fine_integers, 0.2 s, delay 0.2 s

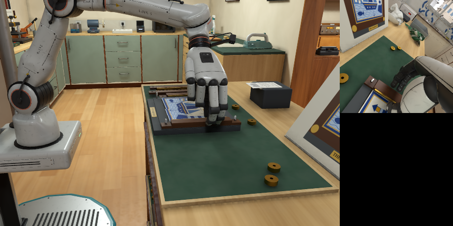R 643 -278 57, 0 0 -100, 1 -100 -1, 38, tips 21 37 176, 33 95 178, 9 96 178, -14 61 79, -32 60 72. Base. Camera 428 -999 346, 12 93 -36, 99 -13 1
64308,-27771,5662,-31365,-233,76,3754,2105,3671,17635,3332,9534,17786,884,9576,17764,-1402,6129,7943,-3219,5976,7242,0,0,0

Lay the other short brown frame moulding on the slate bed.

64280,-27762,5897,-31376,-236,84,3785,2119,3679,17657,3306,9580,17787,886,9641,17766,-1448,5783,8919,-3082,5724,7863,-2,14,0
